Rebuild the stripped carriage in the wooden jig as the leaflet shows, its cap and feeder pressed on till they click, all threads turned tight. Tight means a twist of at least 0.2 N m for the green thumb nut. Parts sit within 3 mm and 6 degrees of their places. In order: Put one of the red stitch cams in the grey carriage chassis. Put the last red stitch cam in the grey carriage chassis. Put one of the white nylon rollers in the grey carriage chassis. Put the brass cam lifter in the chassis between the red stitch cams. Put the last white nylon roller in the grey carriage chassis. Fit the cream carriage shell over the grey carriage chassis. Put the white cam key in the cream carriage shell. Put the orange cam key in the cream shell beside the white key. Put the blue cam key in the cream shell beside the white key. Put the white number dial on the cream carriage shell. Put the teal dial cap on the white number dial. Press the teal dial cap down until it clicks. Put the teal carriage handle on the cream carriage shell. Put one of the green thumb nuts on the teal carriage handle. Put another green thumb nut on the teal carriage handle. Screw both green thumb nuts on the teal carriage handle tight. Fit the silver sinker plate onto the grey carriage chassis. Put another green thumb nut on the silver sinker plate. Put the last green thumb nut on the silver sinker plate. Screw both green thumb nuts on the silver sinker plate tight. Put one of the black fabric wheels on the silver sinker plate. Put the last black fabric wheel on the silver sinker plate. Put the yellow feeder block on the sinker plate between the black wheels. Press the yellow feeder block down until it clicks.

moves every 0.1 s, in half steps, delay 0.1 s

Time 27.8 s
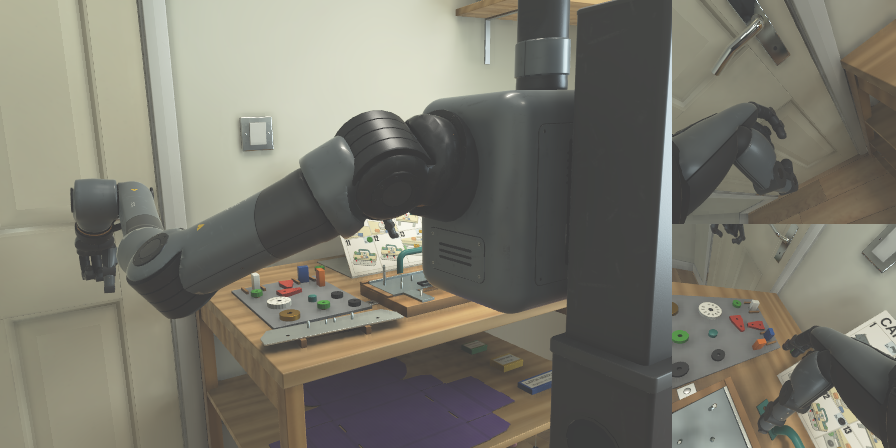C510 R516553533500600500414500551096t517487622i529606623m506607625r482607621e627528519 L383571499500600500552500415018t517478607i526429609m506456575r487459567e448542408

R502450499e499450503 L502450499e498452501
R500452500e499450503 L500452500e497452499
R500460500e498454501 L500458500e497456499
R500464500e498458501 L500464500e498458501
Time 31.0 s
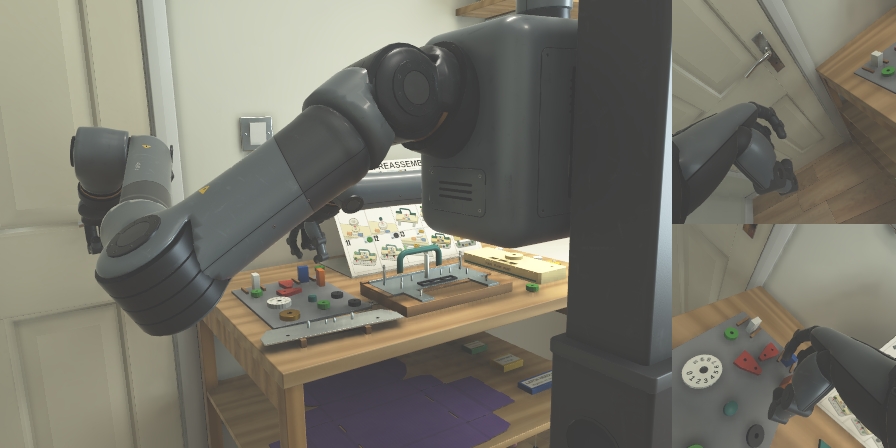C510 R481569523501600500446500584025t517517610i526573608m506544574r487540566e589525511 L408550459499600501549502413018t517478607i526429609m506456575r487459567e460530364

R443558484501522502500t500500498m500500501 L555496414
R461546490501516502500 L549496424499502498500
R479536495501510502500 L539498440499502498500
R491522500 L521500467
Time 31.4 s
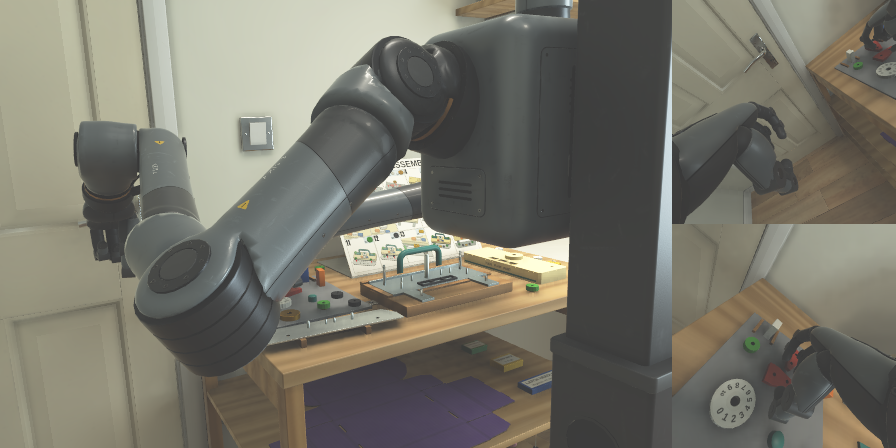C510 R471580520501600500459501591025t517518608i526574609m506544575r487540567e573527501 L419549441499600501548501412018t517478607i526429609m506456575r487459567e473533350

L508502489
R498504501
hold
hold
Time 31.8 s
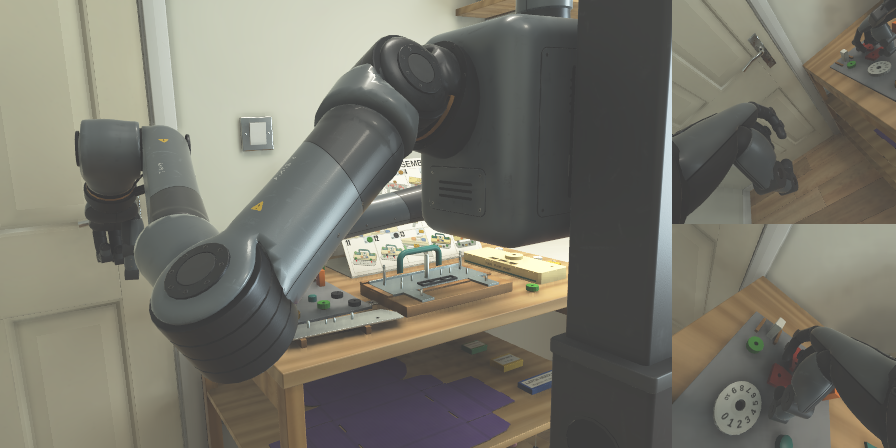C510 R470582520500600500460500591025t517518608i526574609m506544575r487540567e572528500 L421549439500600500547500412018t517478607i526429609m506456575r487459567e477533347

R502504499
R505512502
R506522504501502502500
R504524504
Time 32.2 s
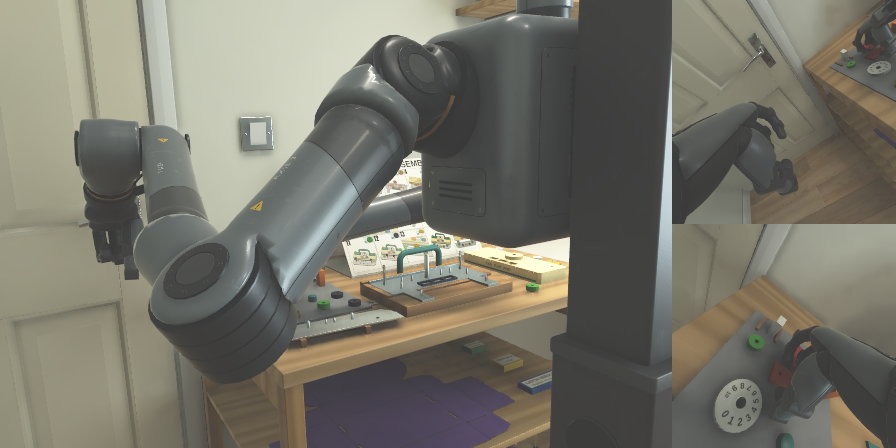C510 R470583520500600500460500591025t517518608i526574609m506544575r487540567e572529499 L421549439500600500547500412018t517478607i526429609m506456575r487459567e477533347

R501518502
R500510500
R500508500
hold
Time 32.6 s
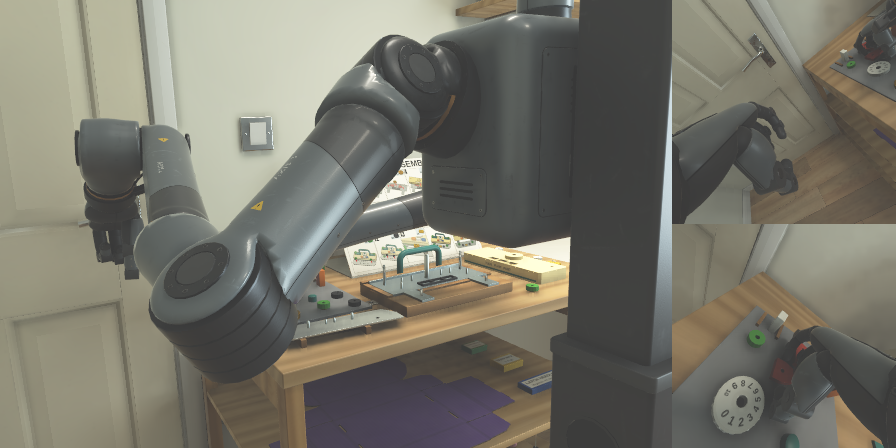C510 R471585521499600500460499592025t517518607i527574609m506544575r487540567e572530499 L421549439500600500547500412018t517478607i526429609m506456575r487459567e477533347

hold
Rt500505500i500495500
R500508500
hold
Ri499496500
Ri499496500
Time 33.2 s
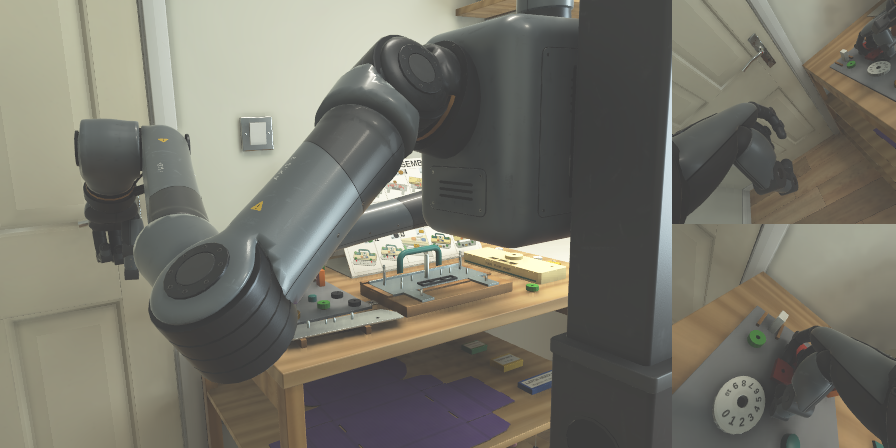C510 R471585521499600500460499592020t517521607i526570608m506544575r487540567e572530499 L421549438500600500547500412018t517478607i526429609m506456575r487459567e477533347

Rt500503500i499496500
Rt500504500i499496500
Rt501501500i500499500m500500499r500500499
Rt501504499i500496498m500500497r500500497
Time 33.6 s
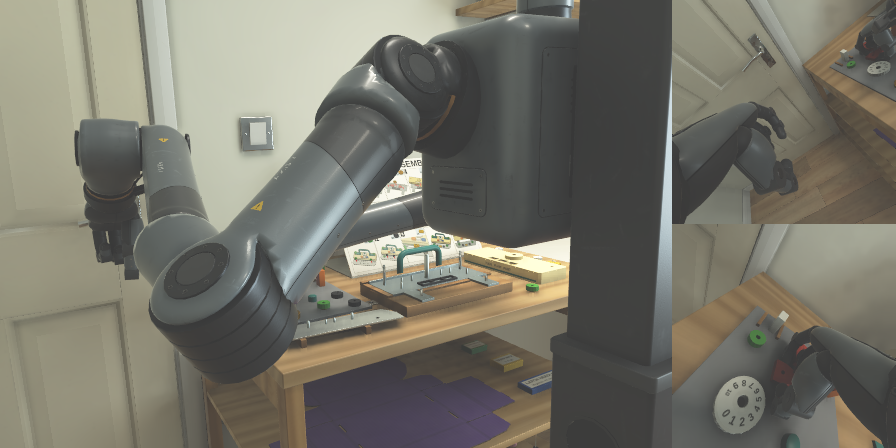C510 R471585521499600500460499592017t517522607i526567609m506544575r487540567e572530499 L421549438500600500547500412018t517478607i526429609m506456575r487459567e477533347

Rt501508498i499493497
Ri499492497m500500497r500500497
Rt501508498i499491497m500500497r500500497
Rt501508498m500500497r500500497
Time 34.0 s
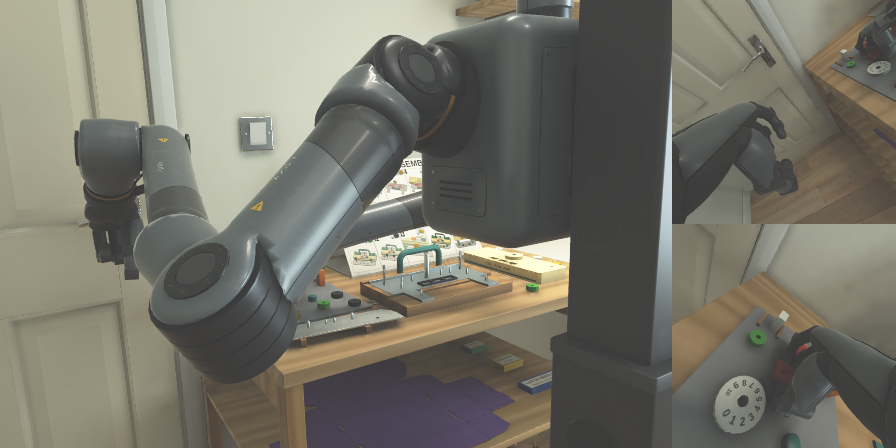C510 R471586520499600500460499592015t517524607i526567608m506544572r487541564e572530499 L421549438500600500547500412018t517478607i526429609m506456575r487459567e477533347

Rm500500497r500500497
Rm500500497r500500497
R501500502
R501488502m500500497r500501497
